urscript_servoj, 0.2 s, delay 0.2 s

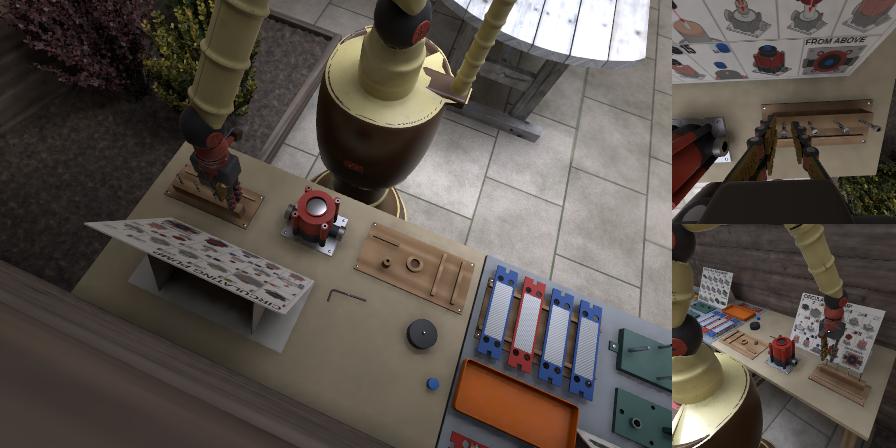R joints 28 15 37 97 -1 30 -27, 486 -239 899, 0 -1 -100, 0 -100 1, 23. Torso joints 260. Base. Camera 827 124 1756, -41 -9 -91, -39 92 8
servoj([0.4814, 0.2637, 0.6404, 1.6977, -0.0098, 0.5294, -0.4734])
rq_move(211)
set_torso([0.260])
set_base([0.000, 0.000, 0.0000])

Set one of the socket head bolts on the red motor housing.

servoj([0.4818, 0.2643, 0.6420, 1.6986, -0.0090, 0.5276, -0.4747])
rq_move(255)
set_base([0.000, 0.000, -0.0005])
